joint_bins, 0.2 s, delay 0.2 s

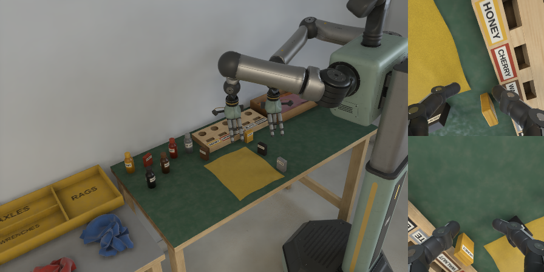R joints 95 1 -109 99 -70 2 47, 423 58 106, -1 1 -100, -77 64 1, 42, tips 0 -31 145, 23 103 129, 0 29 146, -23 103 129. L joints 106 32 -128 99 -59 9 -62, 541 213 107, 0 0 -100, 80 -60 1, 41, tips 0 30 145, 23 -102 129, 0 -28 146, -23 -103 129. Torso joints 774. Base. Camera -414 1314 1083, 60 -57 -57, -72 -70 -6

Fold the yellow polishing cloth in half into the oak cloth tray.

128 128 128 128 128 128 128 86 128 128 128 128 128 128 128 128 128 128 128 128 128 127 128 128 127 128 128 84 128 128 128 128 128 128 128 128 128 128 128 128 128 128 128 151
